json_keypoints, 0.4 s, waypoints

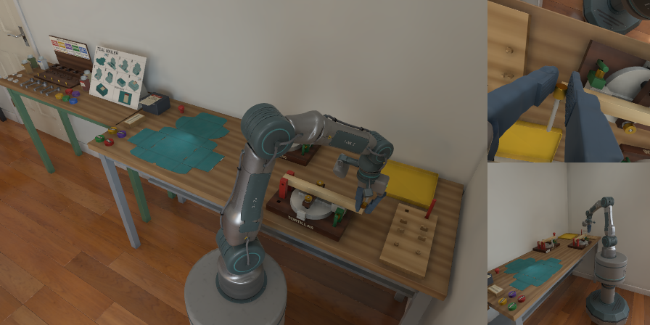R 408 -216 144, 1 -1 -100, -13 99 -1, 16. Base. Camera -457 -446 987, 59 51 -62, 64 -77 -2
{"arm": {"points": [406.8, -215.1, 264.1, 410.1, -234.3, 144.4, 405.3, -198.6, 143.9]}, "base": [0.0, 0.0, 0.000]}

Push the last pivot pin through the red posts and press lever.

{"arm": {"points": [347.7, -79.5, 267.0, 349.6, -89.9, 147.1, 347.1, -69.6, 147.0]}, "base": [-0.1, -0.2, 0.000]}
